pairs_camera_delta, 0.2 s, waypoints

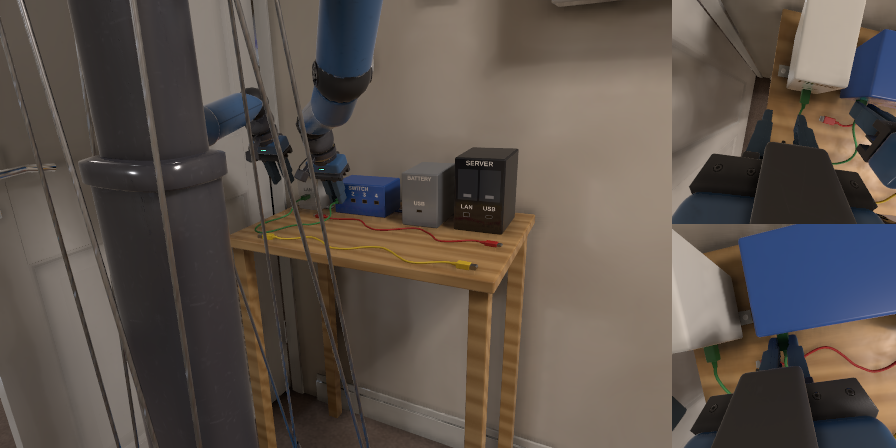R 4 -71 1246, 26 74 61, 86 11 -50, 15. L -143 -121 1273, 26 75 61, 86 11 -50, 33. Base. Camera 369, -6 -95 -31

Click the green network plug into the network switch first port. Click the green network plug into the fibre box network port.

R: position x=+0 y=+0 z=+1 grip=+17 | L: position x=+0 y=+0 z=+0 rotation rx=-0.1 ry=+0.0 rz=+0.0 | base forward=+0 left=+0 turn_left=+0.0
